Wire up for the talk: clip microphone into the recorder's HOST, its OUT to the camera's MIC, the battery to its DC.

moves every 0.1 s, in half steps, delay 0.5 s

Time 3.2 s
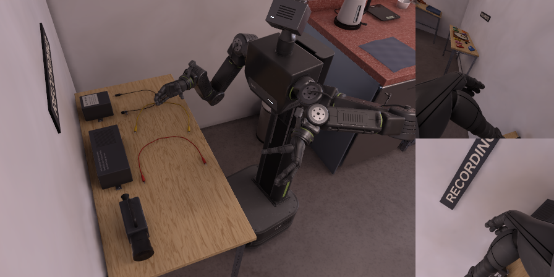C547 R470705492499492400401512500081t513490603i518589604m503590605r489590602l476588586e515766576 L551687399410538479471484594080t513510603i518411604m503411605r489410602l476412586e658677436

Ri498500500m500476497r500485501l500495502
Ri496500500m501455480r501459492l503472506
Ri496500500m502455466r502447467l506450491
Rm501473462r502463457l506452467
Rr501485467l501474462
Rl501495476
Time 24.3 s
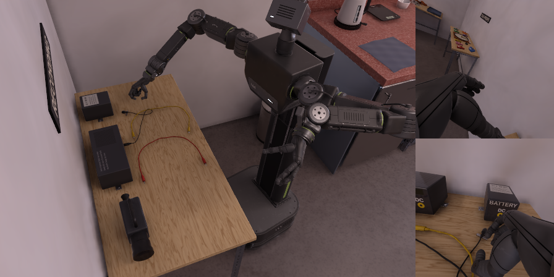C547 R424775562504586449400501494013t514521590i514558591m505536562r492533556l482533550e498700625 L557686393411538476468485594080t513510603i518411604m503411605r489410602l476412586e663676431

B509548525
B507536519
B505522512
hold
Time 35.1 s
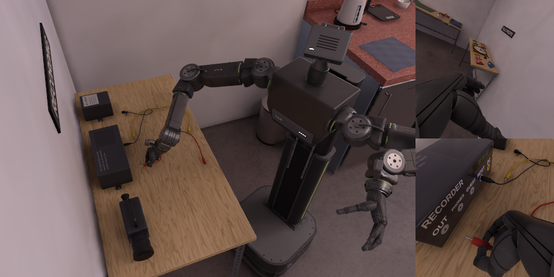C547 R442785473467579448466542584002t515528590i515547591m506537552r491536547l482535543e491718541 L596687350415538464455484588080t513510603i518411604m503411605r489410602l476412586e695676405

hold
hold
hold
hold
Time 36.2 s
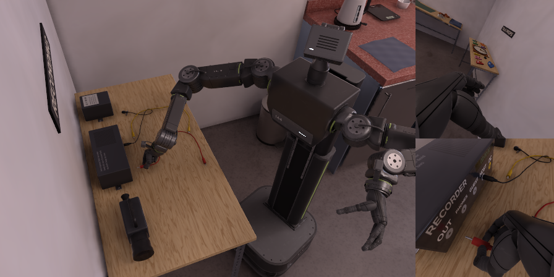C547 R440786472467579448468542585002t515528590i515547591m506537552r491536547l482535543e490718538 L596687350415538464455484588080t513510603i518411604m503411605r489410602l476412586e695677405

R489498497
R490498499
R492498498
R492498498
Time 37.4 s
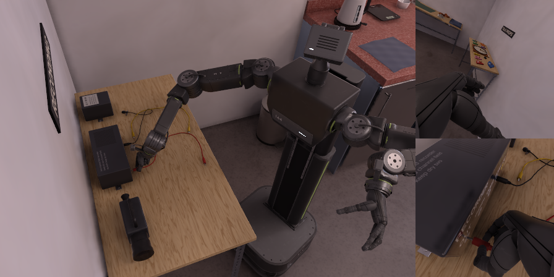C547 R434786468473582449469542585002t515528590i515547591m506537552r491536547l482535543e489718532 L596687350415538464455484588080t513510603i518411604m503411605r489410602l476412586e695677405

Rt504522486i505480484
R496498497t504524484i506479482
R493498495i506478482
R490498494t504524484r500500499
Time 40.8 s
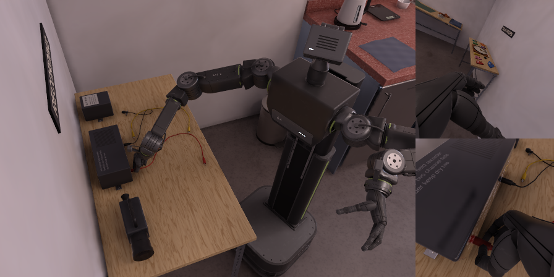C547 R431786467473582449469542585002t514529590i515549593m506537552r492536547l481535542e489718530 L596687350415538464455484588080t513510603i518411604m503411605r489410602l476412586e695676405

R549444519505476504500i499505500m500499506r500499506l501498505e498456554
R567446514507464505500m500500505r500499505l500499503e501456561
R579458502508448507500m500500504r500500503
R585474492511438508500r500500502l500500501
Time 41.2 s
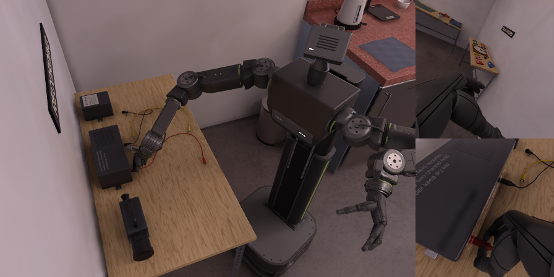C547 R432784468473582449469542585006t515526590i515551592m506537553r492536547l481535543e489717532 L596687350415538464455484588080t513510603i518411604m503411605r489410602l476412586e695677405

R584488483511430512500r500500502l500500501
R582496478509428513500l501500501
R581500476508426514500l501500501
R581500476506426515500l500500501
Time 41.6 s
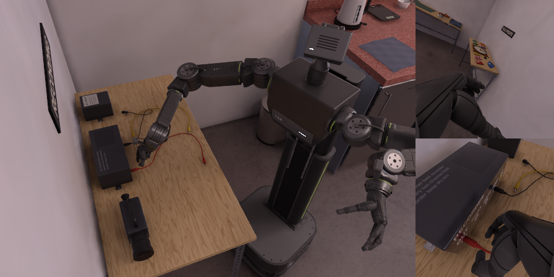C547 R439776470478583448457539581014t514521591i514558592m506536560r492534553l482533547e489711541 L596687350415538464455484588080t513510603i518411604m503411605r489410602l476412586e695676405

R580500475504426516500l500500501
R581500476504428516500m500500501l500500501
R580500475501428515500
R580502475500428516500
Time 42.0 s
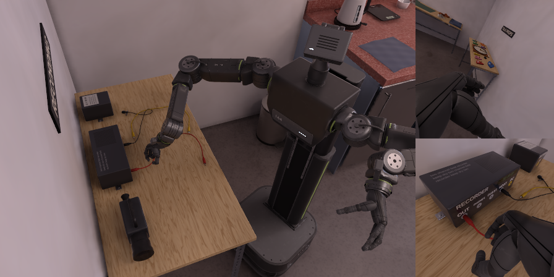C547 R453774468492585448427531561014t514521591i514558592m506536562r492534555l482533549e491709547 L596687350415538464455484588080t513510603i518411604m503411605r489410602l476412586e695676405

R578502476498428517500
R578502476495426516500
R578500476493426515500
R579500477492428514500
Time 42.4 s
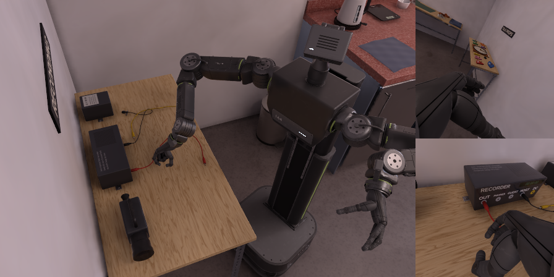C547 R466774463506586450406522527014t514521591i514558592m506536562r492534555l482533550e492709551 L596687350415538464455484588080t513510603i518411604m503411605r489410602l476412586e695676405

R576500477492432514500
R571500479491436512500
R563500482491442509500
R553500485492452507500
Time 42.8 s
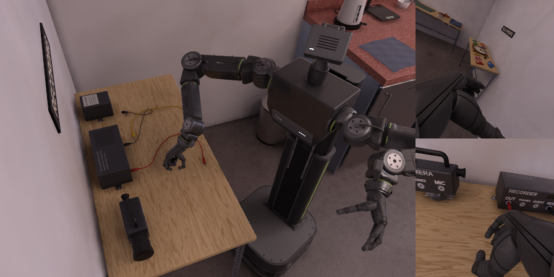C547 R479774459517587454402512487014t514521591i514558592m506536563r492534555l482533550e493709555 L596687350415538464455484588080t513510603i518411604m503411605r489410602l476412586e695676405

R535500490494468506500
hold
hold
hold
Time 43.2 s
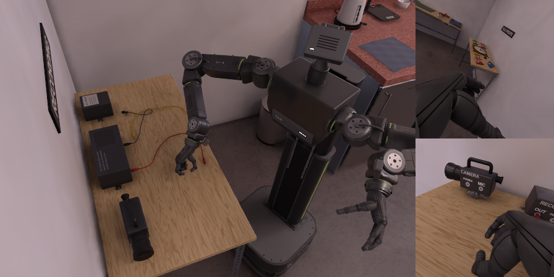C547 R492774455527587459413504451014t514521591i514558592m506536563r492534555l482533550e494710556 L596687350415538464455484588080t513510603i518411604m503411605r489410602l476412586e695676405

hold
hold
B499502493
B496507479
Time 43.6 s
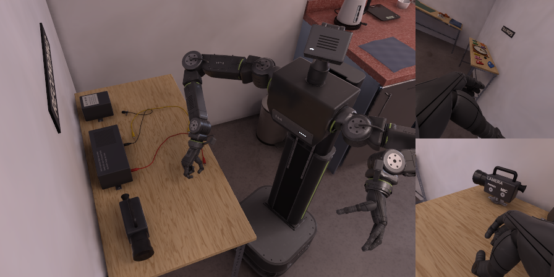C547 R497775454531587461423500436014t514521591i514558592m506536563r492534555l482533550e494710556 L596687350415538464455484588080t513510603i518411604m503411605r489410602l476412586e695676405

B493512463
B491516450
B489520440
B488523432
B487524426
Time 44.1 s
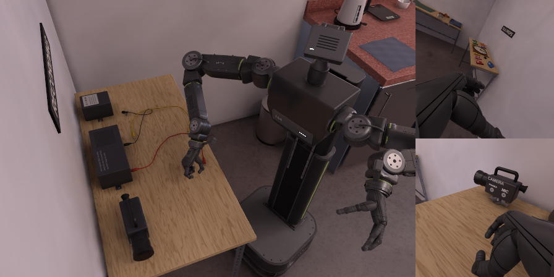C547 R497775455531587461422500437014t514521591i514558592m506536563r492534555l482533550e496710558 L595687350415538465456484588080t513510603i518411604m503411605r489410602l476412586e694676402

B487525424
B487524426
B488523432
B490520440
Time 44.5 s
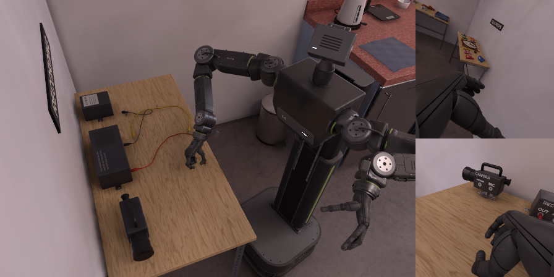C547 R500775472524587456412500452014t514521591i514558592m506536563r492534555l482533550e516710573 L578687352410538480472484595080t513510603i518411604m503411605r489410602l476412586e685676387

B491516450
B494511463
B496507478
hold
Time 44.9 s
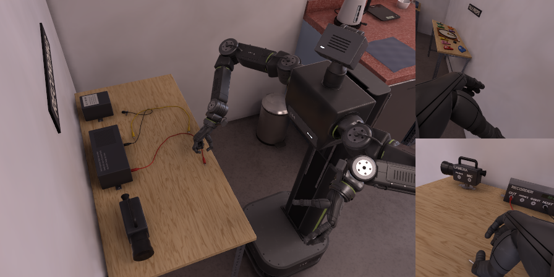C547 R507775490515587452405500469014t514521591i514558592m506536563r492534555l482533550e545710587 L560687357408538498491484598080t513510603i518411604m503411605r489410602l476412586e670677369

hold
hold
hold
hold
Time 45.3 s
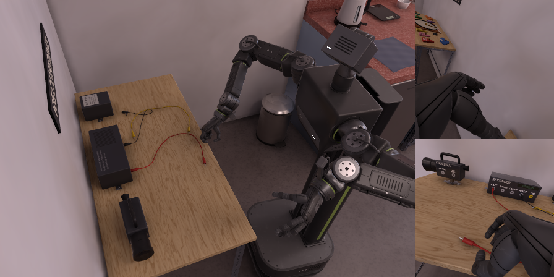C547 R514774501508587451402500482014t514521591i514558592m506536563r492534555l482533550e561710592 L549687362408538510504484599080t513510603i518411604m503411605r489410602l476412586e661677361

hold
hold
hold
R489516481
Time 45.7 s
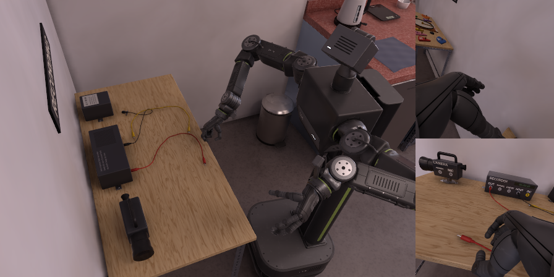C547 R514775502508587451401500483014t514521591i514558592m506536563r492534555l482533550e561710592 L548687362408538511505484599080t513510603i518411604m503411605r489410602l476412586e661677361

R476534461
R468548445
R467552443
R471550447500500500500
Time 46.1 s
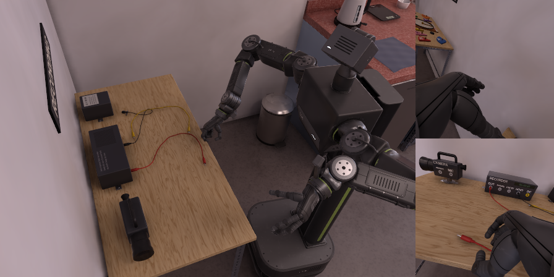C547 R514775502508587451401500483014t514521591i514558592m506536563r492534555l482533550e562710592 L548687362408538511505484599080t513510603i518411604m503411605r489410602l476412586e661676361

R475548454
R483546468
R489544481t501503500i501497500
R496540493t501505500i501495500
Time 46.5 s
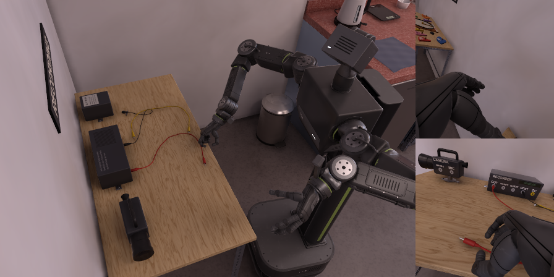C547 R509781494509587451402500483014t514521591i514558592m506536563r492534555l482533550e555715585 L548687362408538511505484599080t513510603i518411604m503411605r489410602l476412586e661677361

R499532498i501495500
Ri500495500
R501508502i500495500
Rt500501500i501495500
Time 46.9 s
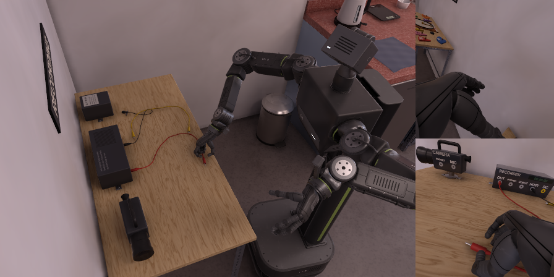C547 R506789488509587451402500483013t514521591i514557592m506536563r492534555l482533550e551721578 L548687362408538511505484599080t513510603i518411604m503411605r489410602l476412586e661676361

Rt500502500i501495500
Rt500503500i501495500
Rt500500499i500498499
Rt500504497i500496496m500500498r500500499l500500499
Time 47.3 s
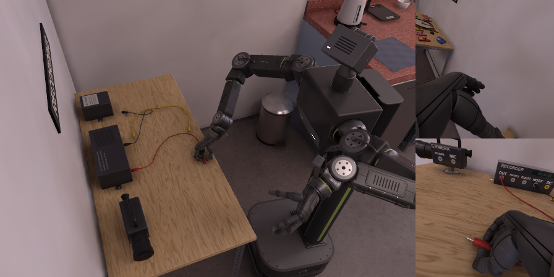C547 R505793488509587451402500483005t515526591i515550592m506536563r492534555l482533550e551724577 L548687362408538511505484599080t513510603i518411604m503411605r489410602l476412586e661676361

Rt500508496i501493495m500500497r500500497l501500498
Rt501509496i502492495
Rt501509496i502491496m500500497l501500498
R503492501m500500497r500500498l500500498
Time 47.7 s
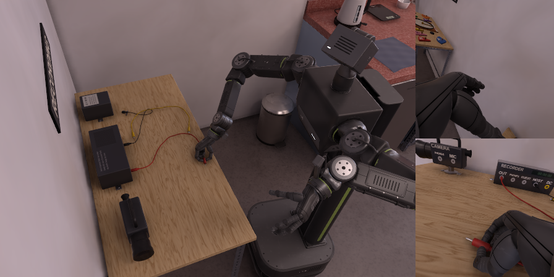C547 R505793488509587451402500483003t515526591i516547593m506536563r492534555l482533550e551724577 L548687362408538511505484599080t513510603i518411604m503411605r489410602l476412586e661676361

R503480501t501508497i500492496r500500498
R503460501500510496500m500500497r500500498l500500498
R502442499501522490500r500500498
R501434493500538484500m500500497r500500498l500501498
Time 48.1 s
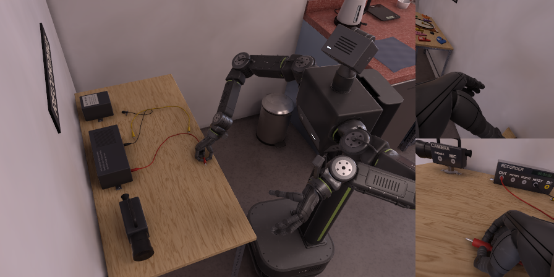C547 R505793488509587451402500483002t515527590i517547592m506536559r492534553l483533548e551724577 L548687362408538511505484599080t513510603i518411604m503411605r489410602l476412586e661676361

R498440480500552479500
R497452465497562474500t501509496i501491495m500501498r500501498l500501498
R494466455496568472500t502510496
R495474448494568472500l500501499
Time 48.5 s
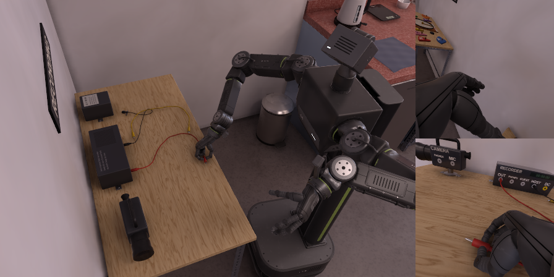C547 R505787488508586450401503490002t514527590i516547592m506536555r492534550l482533545e551721578 L548687362408538511505484599080t513510603i518411604m503411605r489410602l476412586e661676361

R495478448492568473500i502491494m500501499r500501499
R494480447488568474500e458502418
R494482447487570475500e456488415
R493482445484570479500e454472411
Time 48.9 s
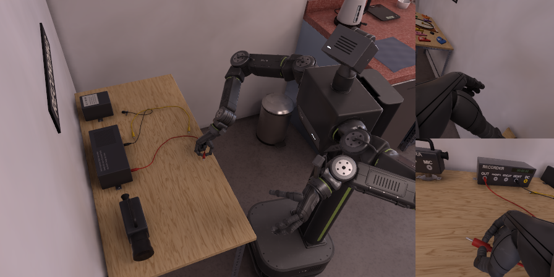C547 R505780483503585448403515518002t515527590i515547592m506537553r492535548l482534543e547721573 L548687362408538510505484599080t513510603i518411604m503411605r489410602l476412586e661676361

R493482445482570480500e459470413
R494482447481568481500e464464417
R494482447479568482500e469464419
R494482447478568485500e474462419
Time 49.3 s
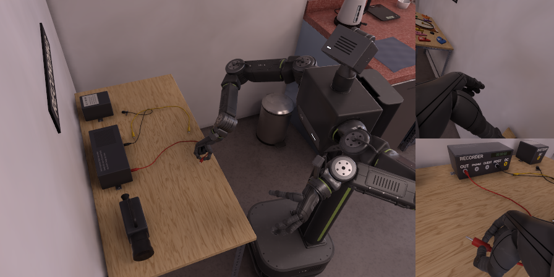C547 R503777474495582443420531551002t515528591i515547592m506538552r492536547l482535543e540723560 L548687362408538510504484599080t513510603i518411604m503411605r489410602l476412586e661676361

R493484449477566487500e479462425
R494484451477562492500e483458432
R495486457478556494500e487460434
R495486462479550495500t501508496i502492495e490460440
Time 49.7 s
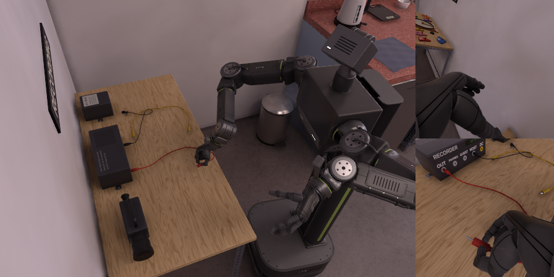C547 R501774464479577439453547575002t515528591i515547592m506538552r492536547l482535543e534718547 L548687362408538510504484599080t513510603i518411604m503411605r489410602l476412586e661676361

R495486466482544496500t500505498i501495497e494466447
R496488475486534499500t500504498m500500501e497476461
R499492485491522500500e499488473
R502496495496510500500r499500501e500494487
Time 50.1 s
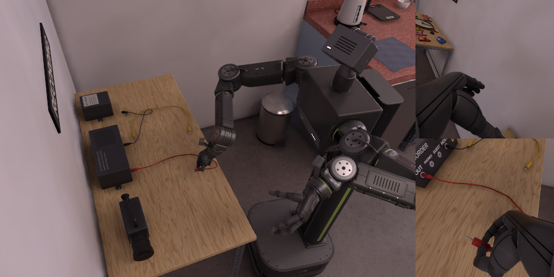C547 R499772456464571440479557580002t515528591i515547592m506538552r492536547l482535543e531711535 L548687362408538510504484599080t513510603i518411604m503411605r489410602l476412586e661676361

Rl500500501
hold
hold
hold
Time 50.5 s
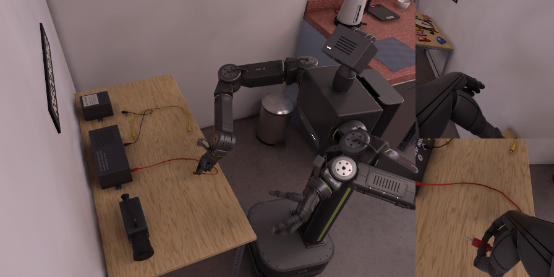C547 R498770452453567443497564577003t515527590i516547592m506538553r492536547l482535543e530707528 L548687362408538511505484599080t513510603i518411604m503411605r489410602l476412586e661676361

Rr500500499
R502498504l501500499
hold
R500498504t500505498i501494497r500501499l500500499
Rm500500499
hold
Rt501506498
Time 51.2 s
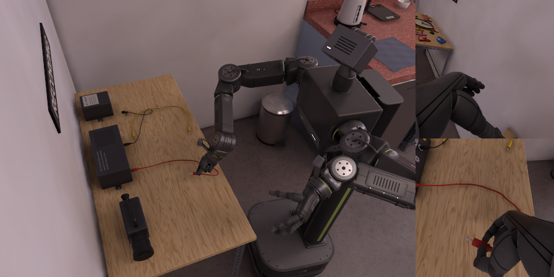C547 R498770451452566443498564577003t515527590i515547592m506538553r491536547l482535543e530707528 L548687362408538511505484599080t513510603i518411604m503411605r489410602l476412586e661676361

hold
B501499501
B506494509
R502500504 B515485524
B527475540
B537467554
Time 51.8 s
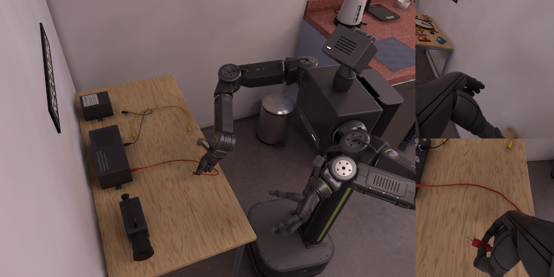C547 R498770452452566443498564577003t515527591i515547592m506538552r491536547l481535543e530706528 L548687362408538511505484599080t513510603i518411604m503411605r489410602l476412586e661676361

B543462562
B545461566
B544462563
B539466556
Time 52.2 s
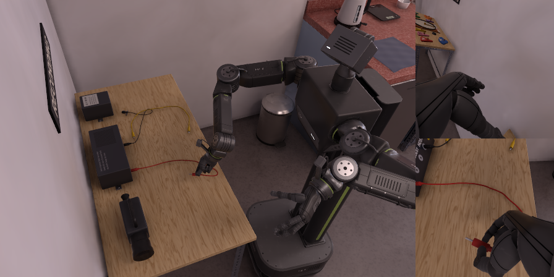C547 R496769448454566441494564577003t515527591i515547592m506538552r491536547l481535543e521707526 L550687361408538507500483599080t513510603i518411604m503411605r489410602l476412586e661677367

B530473544
B518483529
B507493512
hold
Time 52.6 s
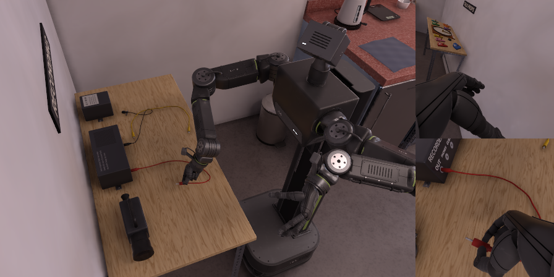C547 R481770436466566433481564574003t515527591i515547592m506538552r491536547l481535543e494707515 L550687360408539490483484597080t513510603i518411604m503411605r489410602l476412586e661677385

hold
hold
hold
hold
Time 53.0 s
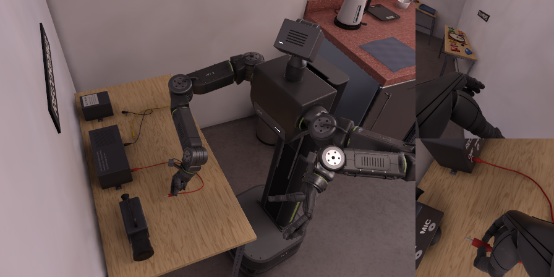C547 R475770426474566430473564571003t515527591i515547592m506538552r491536547l481535543e481706508 L552687358410539479471484594080t513510603i518411604m503411605r489410602l476412586e660676395

hold
hold
R504496503
hold
